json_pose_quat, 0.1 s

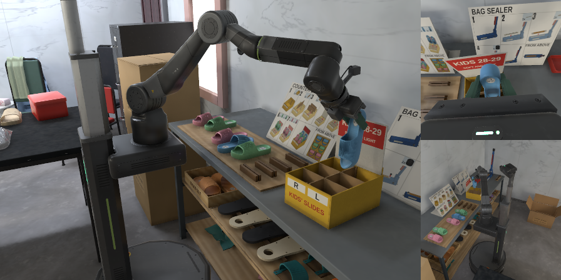R 543 -609 283, 70 5 -71, 8 -100 0, 41. Base. Camera -251 -1360 621, 37 86 -35, 91 -40 -4
{"arm": {"position": [0.543, -0.609, 0.283], "rotation": [0.014, -0.925, -0.038, -0.378], "gripper": 0.041}, "base": [0.000, 0.000, 0.000]}

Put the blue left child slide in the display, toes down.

{"arm": {"position": [0.576, -0.615, 0.274], "rotation": [0.017, -0.909, -0.037, -0.414], "gripper": 0.036}}
